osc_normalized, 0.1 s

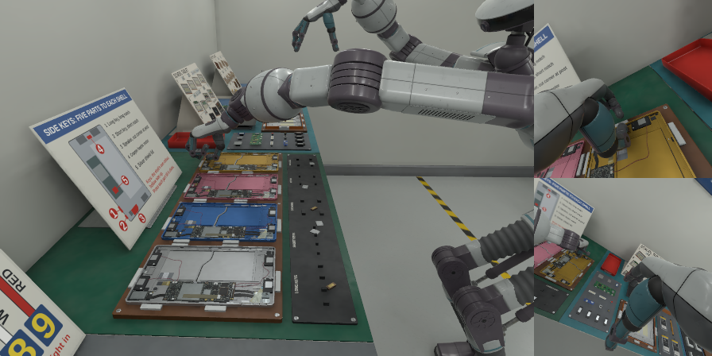R 649 -418 360, 0 0 -100, 100 0 0, 119, tips 21 -14 152, 30 130 154, 6 130 155. L 1025 -131 10, 17 -3 -98, -97 -18 -17, 3, tips 24 -41 133, 27 -75 135, 9 -54 90. Base. Camera 693 969 444, 9 -91 -41, -100 -10 -1

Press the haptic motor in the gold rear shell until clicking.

[0.000, 0.000, 0.000, 0.000, 0.000, 0.000, -1.00, 0.000, 0.000, 0.000, 0.000, 0.000, 0.000, 0.000, 0.000, 0.000, 0.003, 0.001, -0.010, 0.000, 0.000, 0.000, 0.95, 0.000, 0.000, 0.000, 0.000, 0.000, 0.000, 0.000, 0.000, 0.006, 0.000, 0.000, 0.000]
